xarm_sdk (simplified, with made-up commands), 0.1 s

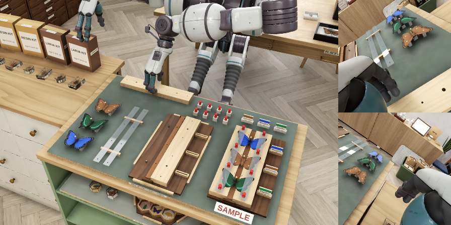R 540 -429 233, 0 0 -100, 100 0 0, 119, tips 21 -14 152, 30 130 154, 6 130 155. L 578 -122 62, -12 0 -99, -99 2 12, 53, tips 21 -21 154, 34 -95 155, 9 -95 154. Base. Camera 1681 392 988, -69 -28 -67, -38 93 0
right.set_servo_cartesian([540.3, -428.8, 232.9, -180.0, 0.0, 90.0])
right.set_gripper_position(850)
right.move_thumb(21.3, -13.6, 151.9)
right.move_index(29.9, 129.6, 153.6)
right.move_middle(5.8, 130.3, 154.5)
left.set_servo_cartesian([578.5, -121.8, 61.7, 173.0, -0.1, -91.4])
left.set_gripper_position(382)
left.move_thumb(21.4, -20.9, 153.6)
left.move_index(33.8, -94.8, 154.6)
left.move_middle(9.0, -94.7, 154.2)
base.move(0.0, 0.0, 0.0)

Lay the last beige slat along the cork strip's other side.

right.set_servo_cartesian([540.4, -428.3, 233.0, -180.0, 0.0, 90.0])
right.move_thumb(21.2, -13.5, 151.9)
right.move_index(30.0, 129.5, 153.6)
left.set_servo_cartesian([578.5, -121.8, 59.7, 173.0, -0.1, -91.4])
left.set_gripper_position(381)
left.move_thumb(21.5, -20.4, 153.6)
left.move_index(33.5, -95.1, 154.6)
left.move_middle(9.1, -94.6, 154.2)
base.move(0.1, 0.0, 0.0)
